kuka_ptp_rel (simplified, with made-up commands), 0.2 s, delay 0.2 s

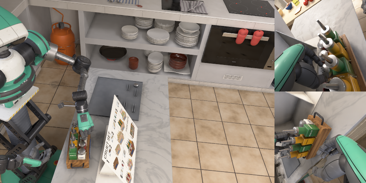R joints -52 67 24 126 121 -37 52, 320 -194 140, -2 100 -7, 68 -4 -73, 30, tips 15 24 125, 21 70 125, 4 69 125, -12 70 122, -28 72 109. L joints 58 30 -69 106 51 -64 19, 446 -39 117, 1 0 -100, -63 78 -1, 9, tips 20 -29 124, 15 -63 125, 6 -44 67, -10 -41 59, -21 -41 54. Torso joints 348. Base. Camera 917 -818 1232, -19 73 -66, 94 32 9

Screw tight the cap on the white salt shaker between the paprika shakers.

R: PTP_REL {A1 -0.30, A2 -0.20, A3 0.28, A4 0.21, A5 -0.19, A6 -0.02, A7 0.05}
R: GRIP(30.3)
L: PTP_REL {A1 0.23, A2 -0.14, A3 0.71, A4 1.76, A5 -2.60, A6 -1.83, A7 4.94}
L: GRIP(0.0)
